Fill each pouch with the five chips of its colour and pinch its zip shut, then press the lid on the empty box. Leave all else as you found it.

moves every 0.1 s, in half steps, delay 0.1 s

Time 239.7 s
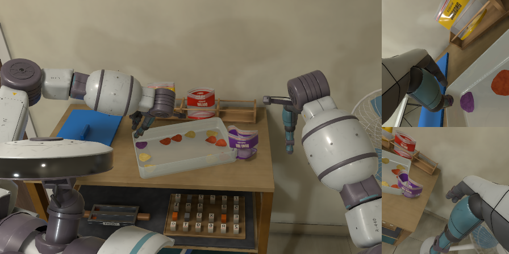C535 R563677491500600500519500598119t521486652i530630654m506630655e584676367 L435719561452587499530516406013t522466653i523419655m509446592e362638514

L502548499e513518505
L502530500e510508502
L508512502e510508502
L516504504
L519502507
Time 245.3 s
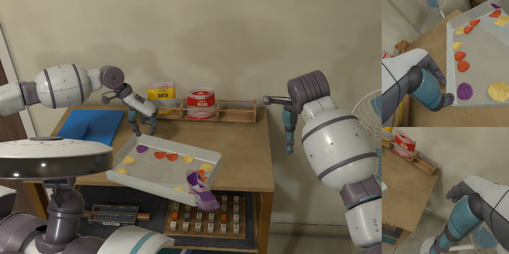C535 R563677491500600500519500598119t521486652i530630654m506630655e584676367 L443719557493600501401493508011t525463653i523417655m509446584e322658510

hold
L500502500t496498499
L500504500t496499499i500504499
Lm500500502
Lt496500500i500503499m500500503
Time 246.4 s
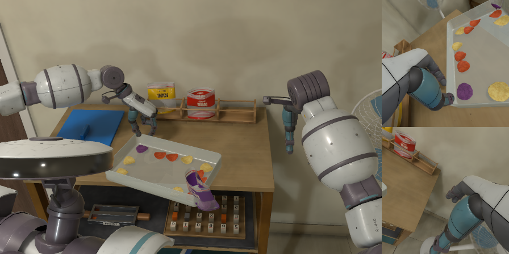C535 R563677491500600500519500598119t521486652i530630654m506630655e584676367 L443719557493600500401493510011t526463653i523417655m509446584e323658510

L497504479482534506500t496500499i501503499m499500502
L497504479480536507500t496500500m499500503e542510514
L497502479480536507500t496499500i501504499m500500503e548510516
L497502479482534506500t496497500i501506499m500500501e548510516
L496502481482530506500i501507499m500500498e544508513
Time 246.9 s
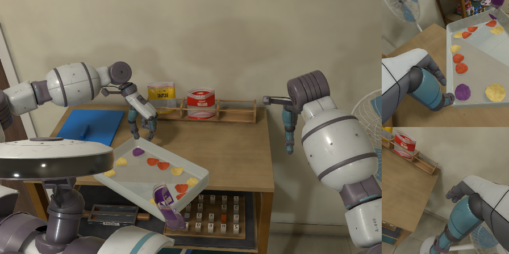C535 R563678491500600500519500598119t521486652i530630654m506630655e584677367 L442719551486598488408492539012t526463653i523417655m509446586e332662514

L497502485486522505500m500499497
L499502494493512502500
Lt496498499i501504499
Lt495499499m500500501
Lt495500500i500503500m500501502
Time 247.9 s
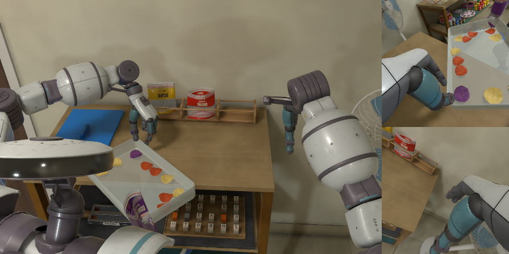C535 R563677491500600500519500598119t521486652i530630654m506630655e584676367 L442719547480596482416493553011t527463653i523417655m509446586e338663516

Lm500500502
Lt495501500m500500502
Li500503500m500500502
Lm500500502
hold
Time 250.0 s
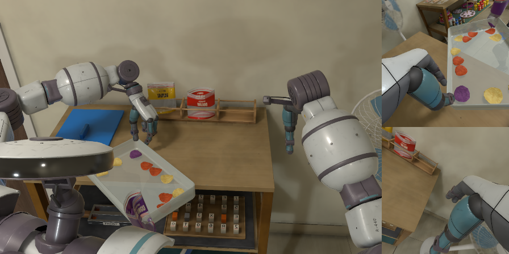C535 R563677491500600500519500598119t521486652i530630654m506630655e584676367 L442719547480596482416493553012t526463653i523417655m509446591e339663516

R463506509500508500500t500503501i500497501m500496500 Lm500500501
R428510517500516500500t500507501i500493501m500493500
R404514524500520500500t500510501i500490501m500490500
R395516526500522500500t500511500i500490500m500490500
R394516528500522500500t500510500i500491500m500489500
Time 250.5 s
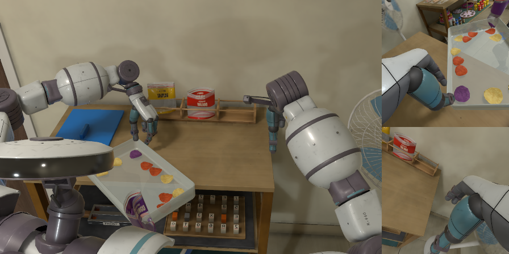C535 R550679494500600500528500596108t522494653i530622655m506623654e583677374 L442719547480596482416493553012t526464653i523417655m509446591e339663516

R394514528500522500500t500510500i500490500m500489500
R395516526498522500500t500510500i500490500m500489500
R393516525498522500500t500511500i500490500m500489500e472492596
R392516527500522500500t500511500i500490500m500489500e470474591
R394514528500522500500t500511500i500489500m500489500e467444585
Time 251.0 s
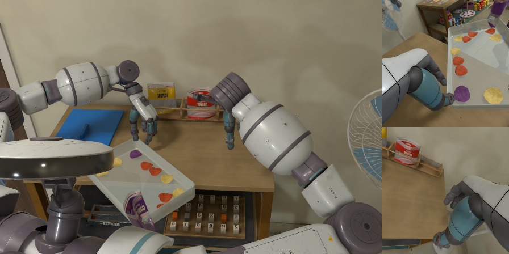C535 R518684501500600500550500587072t522512653i530604655m506604654e576675402 L442719547480596482416493553012t526464653i523417655m509446591e339663516

R395514526500522502500t500510500i500490500m500494500e465424578
R395514524500522502500t500502500i500495500m500495500e456414578
R397514524500522500500t500502500i500497500m500496500e446404579
R401514525500524500500t500502500e438402576 Le500502500
R414518522500526500500t500505499i500495499e433410570
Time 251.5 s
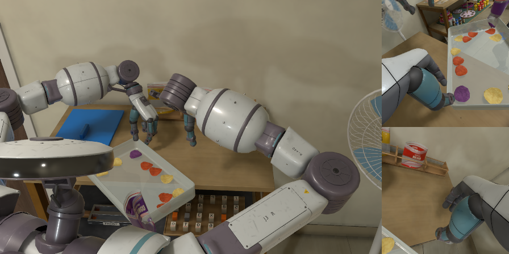C535 R493688507500600500566500575053t522520653i530594655m506594655e566657420 L442719547480596482416493553012t526464653i523417655m509446591e339663516

R427520519500524500500t499500500i500499500e434420560
R432536518500516502500t500501500i500499500e439430549
R434548519i500502500e447464547
R445558515
R457566514
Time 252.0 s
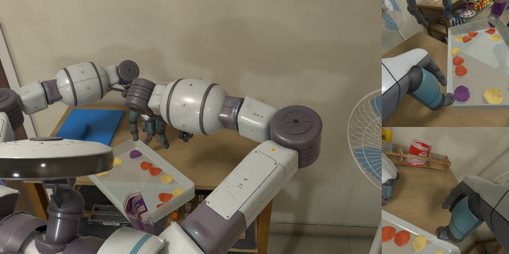C535 R472696513500600500578500563048t521523653i530591655m506592654e550638435 L442719547480596482416493553012t526464653i523417655m509446591e339663516

R470566513
R477558509
R487536503
hold
hold
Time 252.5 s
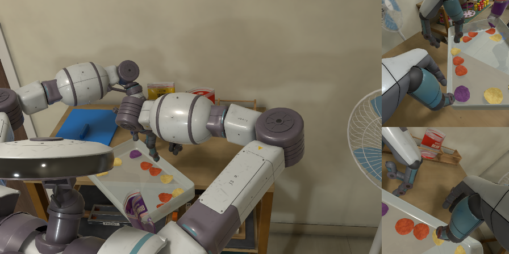C535 R464711515500600500578500563048t521524653i530592654m506592654e544646444 L442719547480596482416493553012t526464653i523417655m509446591e338663516

hold
R501514502t500501500i500499500m500498500
R500530502t500505500i500495500m500495500
R500538500m500495500
R500536500t500504500i500495500m500495500
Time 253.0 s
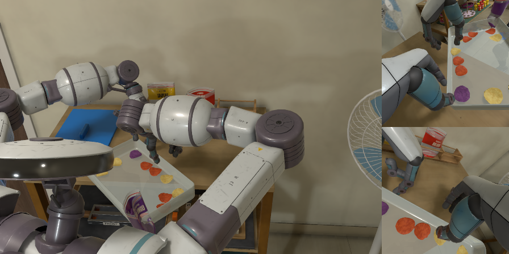C535 R464714515500600500577500563045t522525653i530591654m506590654e545648444 L442719547480596482416493553012t526464653i523417655m509446591e338663516

R500534500t500504500i500495500m500495500
R500532500i500495500m500495500
R500520500t500504500i500495500m500495500
Rt500504500i500495500m500495500
Rt500504500i500495500m500495500
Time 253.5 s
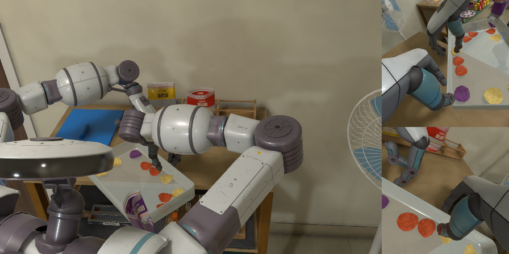C535 R464722515500600500577500563031t522531653i530582655m506582655e545652445 L442719547480596482416493553012t526464653i523417655m509446591e338663516

Rt500504500i500495500m500495500
Rt500504500i500495500m500495500
Rt499504500i500495500m500495500
Rt499504500i500495500m500495500
Rt500505500i500495500m500495500
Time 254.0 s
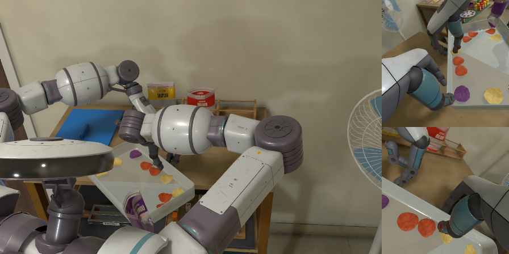C535 R464722515500600500577500563017t522537653i530575655m506574655e545652445 L442719547480596482416493553012t526464653i523417655m509446591e338663516

Rt500505500i500495500m500495500
Rt500505500i500494500m500500499
Rt500505500i500500499
Rt500505500m500502500
Rt500505500i500502500
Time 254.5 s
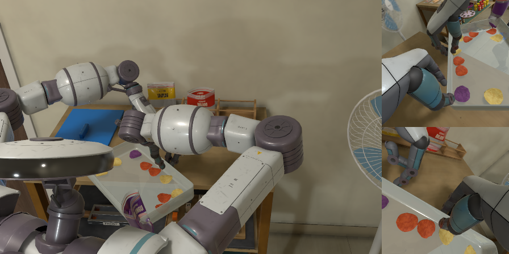C535 R464722515500600500577500563005t522545653i530569655m506571654e545652445 L442719547480596482416493553012t526464653i523418655m509446591e338663516

Rt500505500
Rt500502500i500499500m500499500
Rt501507497i500495498m500496499
Rt501515494i500490496m500494497
Rt503524490i500485494m500492496 L501494502
Rt503526489i499483493m500492496 L503482503
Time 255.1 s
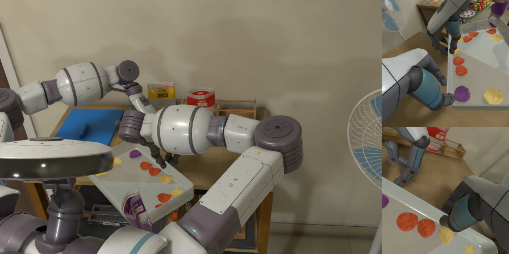C535 R464722515500600500577500563000t522550653i530569654m506569654e545652445 L442719547480596482416493553012t526464653i523418655m509446591e338663516

Rt503526489 L505464503
L505450503e510476500
Rm501492496 L503446503t499501500i500499500m499499502e507470498
L504452501i500499500
L502470500
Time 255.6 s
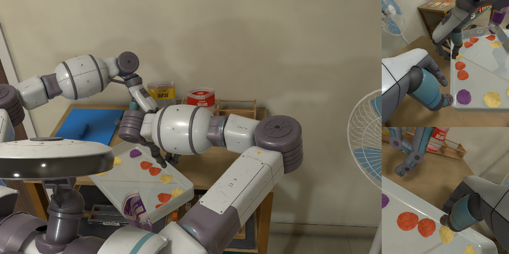C535 R464722515500600500577500563000t521551652i529569654m505569654e545652445 L442709548481596482416493554011t522464653i523419655m509446592e340659515

hold
hold
hold
L500500500
hold
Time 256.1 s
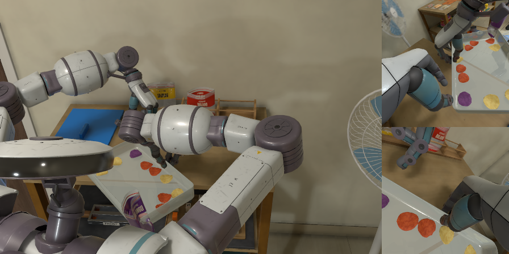C535 R464722515500600500577500563000t521551652i529569654m506569654e545652445 L443706548481596482416493554013t522465653i523418655m508445593e340657515

hold
hold
hold
hold
hold
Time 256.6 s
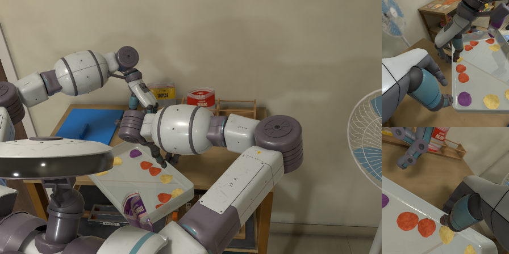C535 R464722515500600500577500563000t521551652i529569654m506569654e545652445 L443705548481596482416493554013t522465653i523418655m508445593e341657515

hold
hold
hold
hold
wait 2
R517500508 L469480509
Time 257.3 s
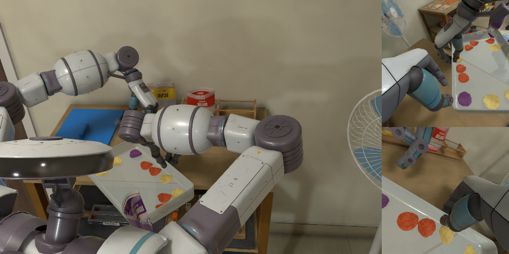C535 R464722515500600500577500563000t521551652i529569654m506569654e545652445 L443705548481596482416493554013t522465653i523418655m508445593e341657515

R531500518 L438460518500498500500
R538500520 L431460520502490499500e446484485
R536500519e514496485 L443476515504482499500e443482482
R536500521 L463486509506472501500
R537500525 L478492505506466501500
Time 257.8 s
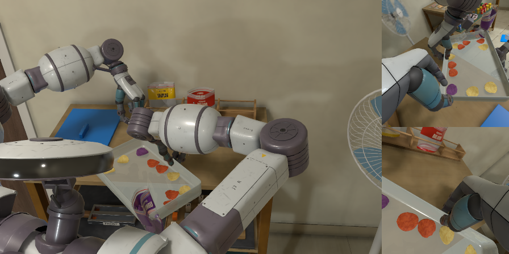C535 R471722519500600500577500563000t521551652i529569654m506569654e548652442 L430699552482597482412493548013t522465653i523418655m508445593e330654512

R535500527 L485498503506464499500
R529500532 L485500504509462498500
R524500535500498498500 L483498504509462498500e446490475
R518500535500494498500 L481496504507462498500e447490473
R511500530500486500500 L481498504507462498500e447490471
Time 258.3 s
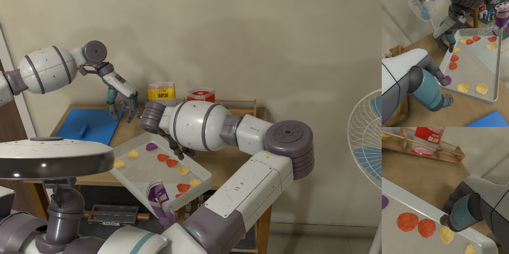C535 R480722527500600500577500564000t521551652i529568654m506569654e550652440 L425698553488598483402490515013t522465653i523418655m508445593e315653506

R506500524500480500500 L479500503508462500500e449494471
R504500519502478500500 L479498503508462500500e453496472
R502500519502476500500 L479496503509464498500e454494470
R501500523502476500500 L479498503509464498500
R499500529500476500500 L479498503508462500500
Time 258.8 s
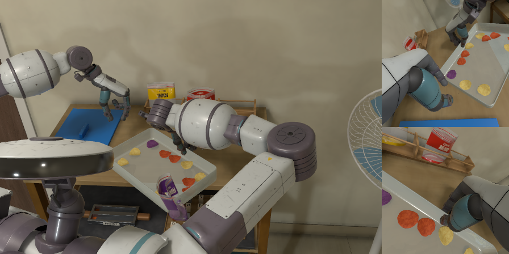C535 R481722534500600500565500576000t522551652i529569654m506568653e552653438 L420697554494599487403491479013t522465653i523418655m508445593e303651498

R498500533500476500500 L479500503508462500500
R497500536500474500500t502525489i501482492m500494497 L478498505508464500500
R499500537502474500500 L479498503508464500500
R499500537502476500500 L481498504509462498500
R500500535500476500500 L481500504508462500500
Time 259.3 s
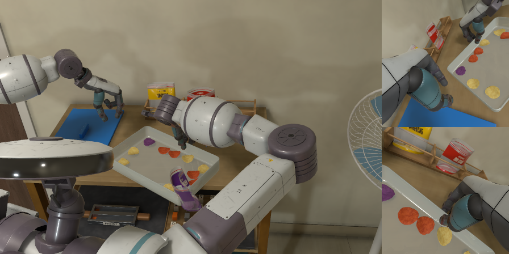C535 R481722544501600500544500590000t523551653i531569654m505566653e552655439 L414696556498600494418495443013t522465653i523418655m508445593e292650490

R498500534500476500500t500525489m501496498 L479500503508464500500e482512487
R499500537501476502500 L481498504508468500500e482510487
R499500537501474502500 L485500503506472499500
R500500535502474500500 L494498501504484501500
R500500535502476500500
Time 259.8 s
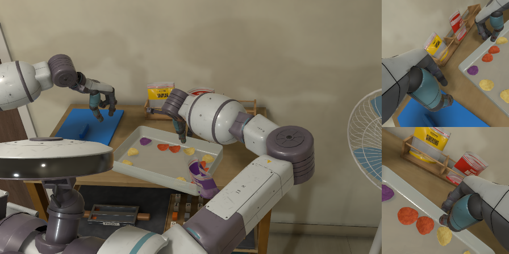C535 R480722553500600500525500597000t523551653i531569654m506567653e551657440 L409696557500600499437500422013t522465653i523418655m508445593e288652488

R499500537500476500500 L500500500500500500500
R499500537500476500500
R497500536502476500500
R498500534501476502500
R500500535500476502500
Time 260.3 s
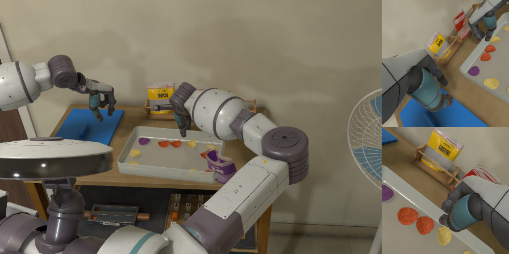C535 R480722562501600500503500600000t523551653i531569654m506567653e548659443 L409696557500600500439500421013t522465653i523418655m508445593e288652487

R502500535500476500500
R498500534502476500500
R499500531502478500500e486508513
R500500518500486500500
R501500506
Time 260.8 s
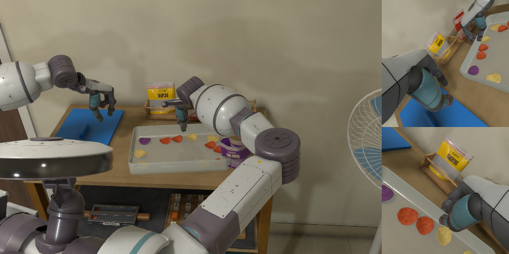C535 R479722572500600500481500598000t523551653i531569654m506567653e545663447 L409696557500600500439500421013t522465653i523418655m508445593e288651487

hold
hold
hold
Rt499525489i498481492m500496499
hold
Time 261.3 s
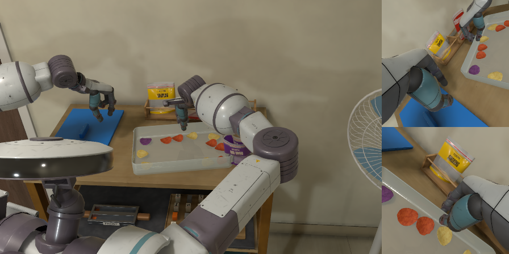C535 R479722572500600500479500598000t523551653i532569654m506567653e544663448 L409696557500600500439500421013t522465653i523418655m508445593e288651487

hold
hold
hold
hold
hold
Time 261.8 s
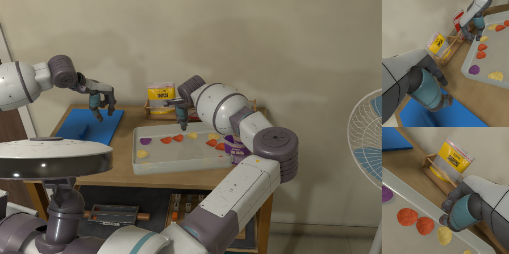C535 R479722572501600500479500598000t523551653i532569654m506567653e544663448 L409696557500600500439500421013t522465653i523418655m508445593e288651487

hold
hold
hold
hold
hold
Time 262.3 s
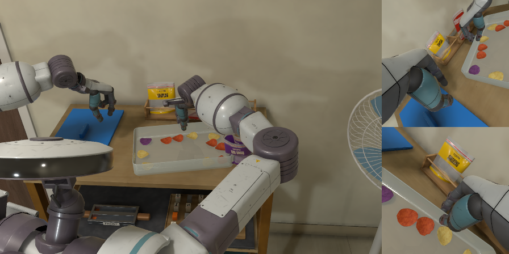C535 R479722572501600500479500598000t523551653i532569654m506567653e544662448 L409696557500600500439500421013t522465653i523418655m508445593e288651487

Rt498520491i498484493m500496498
Rt499508497i499494498m500499499
Rt500499500i500501500m500501500
hold
Ri500501500m500501500
Rt500500499i500501500m500501500
Rt500498500i500502500m500503500
Rt499492500i500507500m500507501
Rt498487500i499510500m500510501
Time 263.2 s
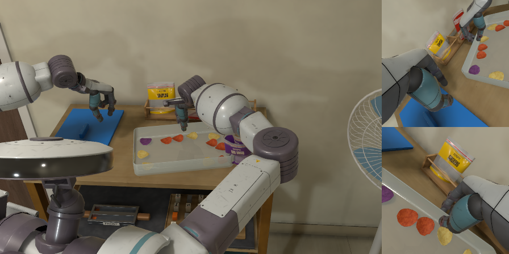C535 R479722572500600500479500598004t523547653i532573654m506570653e544663448 L409696557500600500439500421013t522465653i523418655m508445593e288651487

Rt499487500i498511500m500512501
Rt499488500i498511500m500512500
Rt500491500i499508500m500509500
Ri500504500
hold
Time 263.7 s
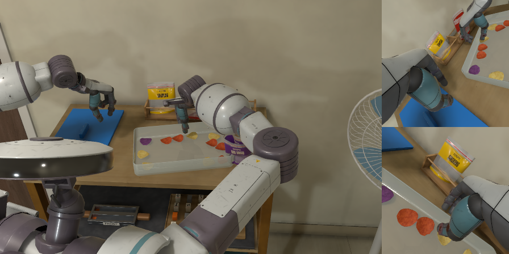C535 R479722572500600500479500598038t522530653i530588654m506587654e544663448 L409696557500600500439500421013t522465653i523418655m508445593e288651487

hold
Rt500499501
R500498500
R500480500
R500456500
R503438497
R507428489
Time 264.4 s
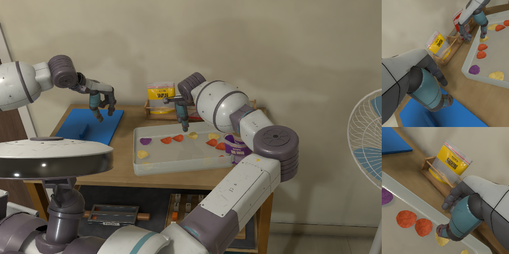C535 R479718572500600500479500598041t522528654i530589654m506588654e544661448 L409696557500600500439500421013t522465653i523418655m508445593e288651487

R515414479
R525404467
R532400461e526452461
R535402457e526452459
R543410451e532462452
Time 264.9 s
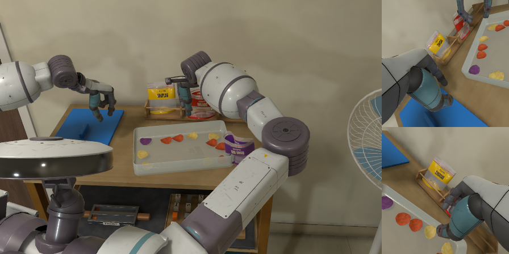C535 R484695566501600500479500598041t522528654i530589654m506588654e548650441 L409696557500600500439500421013t522465653i523418655m508445593e288651487

R553426441e541470440
R566446434500506502500
R576466426500514502500
R581486423498516501500
R582496423498514500500e551502416
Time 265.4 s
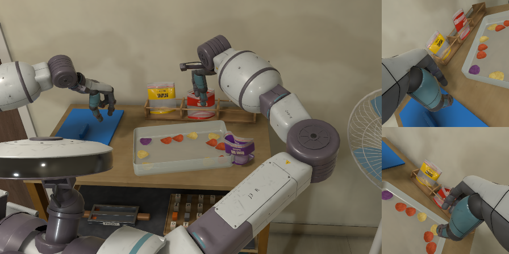C535 R500677549500600501484499599041t522528654i530589654m506588654e560643424 L409696557500600500439500421013t522465653i523418655m508445593e288651487

R582502423498514500500e548502411
R583502421498514500500e544506412
R583502421498512500500e539512415
R584502424498512500500e535514414
R584502424498514501500e532514409
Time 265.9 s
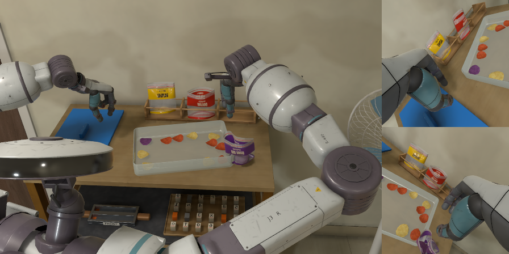C535 R525677526500600501498499600041t522528654i530589654m506588654e575646395 L409696557500600500439500421013t522465653i523418655m508445593e288652487

R582500423498514501500e528516412
R582502423498512500500e523518413
R582504423498512500500e520518410
R582502423498514500500
R580500425498514500500
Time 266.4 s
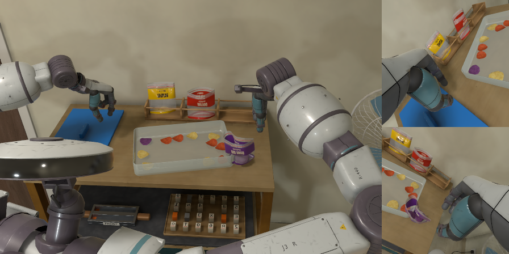C535 R545677508500600500509500600041t522528654i530589654m506588654e581650375 L409696557500600500439500421013t522465653i523418655m508445593e288652487

R574500432500512500500
R564502441500510500500
R538502464
R513500489
hold
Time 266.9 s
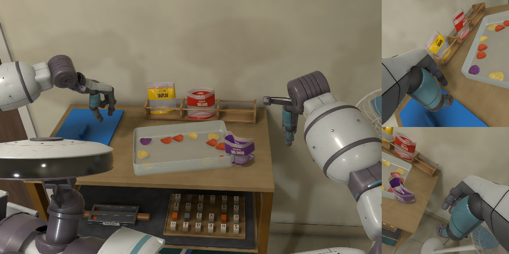C535 R563678491500600501519499598041t522528654i530589654m506588654e583656357 L409696557500600500439500421013t522465653i523418655m508445593e288652487

hold
hold
hold
L518504502500514502500
L538510505500528502500
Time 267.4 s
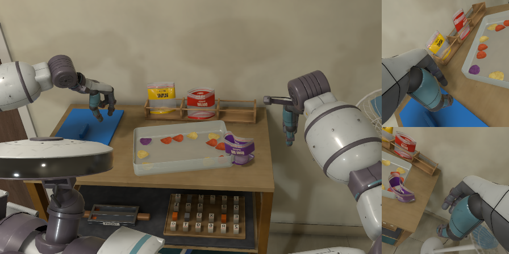C535 R563677491500600500518500598041t522528654i530589654m506588654e583655357 L409696557500600500439500421013t522465653i523418655m508445593e288651487

L550514506498534501500
L552514506498538501500
L552514506500540502500
L552514506500538502500e546496532
L552514506500538502500
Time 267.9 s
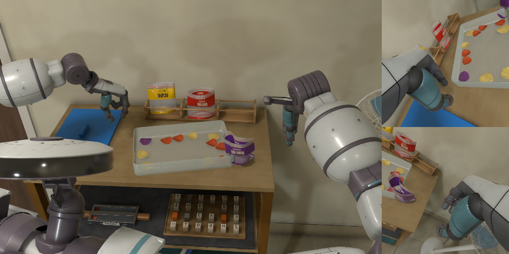C535 R563677491500600500518500598041t522528654i530589654m506588654e583655358 L421699558497600499417497444013t522465653i523418655m508445593e298652495

L550512506498540501500
L544514505498540501500
R500500500 L538512505500538502500
L530510503500538502500
L528512503498538501500e544510523
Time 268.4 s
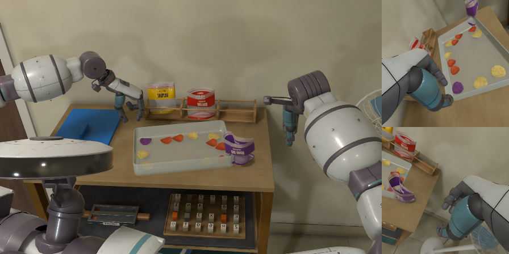C535 R563678491500600500518500598041t522528654i530589654m506588654e583655357 L434703560495600500403495478013t522465653i523418655m508445593e311653504

L536530503498532501500e546510523
L544550505500524502500
L536568505500516502500
L520574503500510500500
L508548502
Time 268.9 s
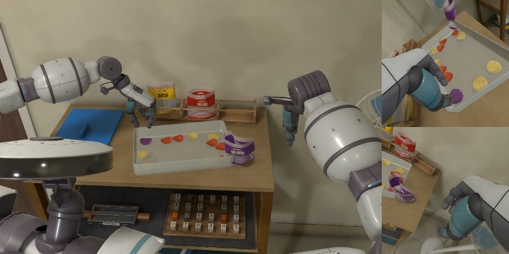C535 R563677491500600500518500598041t522528654i530589654m506588654e583655357 L443713561493600500400493504013t522465653i523418655m508445593e323659510

hold
hold
hold
hold
L500502500
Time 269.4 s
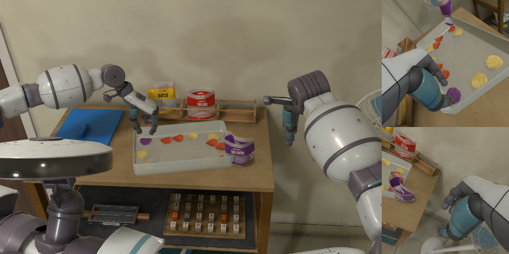C535 R563677491500600500518500598041t522528654i530589654m506588654e583655357 L444719561494600501400494506013t522465653i523418655m508445593e324662511

L502514499e502496500
L511536498
L513546499
L508542500
L502524500
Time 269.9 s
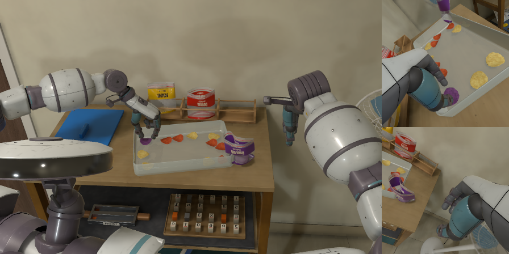C535 R563677491500600500518500598041t522528654i530589654m506588654e583655357 L446725561494600500400494506013t522465653i523418655m508445593e325664512

L499510498
hold
hold
L500504500500500502500
hold
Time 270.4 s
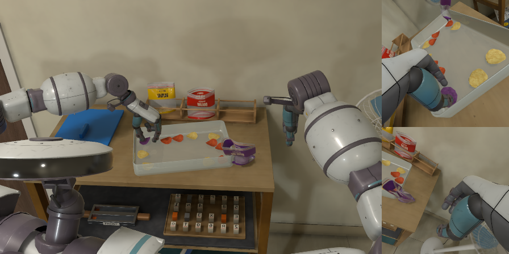C535 R563677491500600500518500598041t522528654i530589654m506588654e583655357 L446728560494600501400494506013t522465653i523419655m508445593e325665512

hold
hold
hold
hold
hold
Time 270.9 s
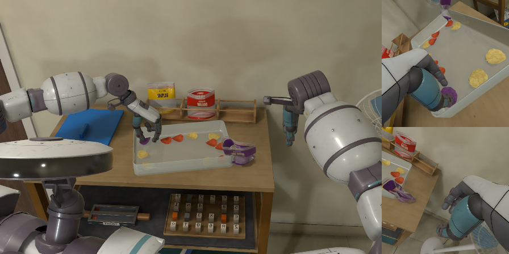C535 R563677491500600500518500598041t522528654i530589654m506588654e583655357 L446728561494600500400494506013t522465653i523419655m508445593e325665512

L498502501499500496500t499496500i500504500
L496500501500500492500t500495500i501505500
L494500501t500495500i501506500
L494500501t500495500i501506500
Lt500495500i500505500
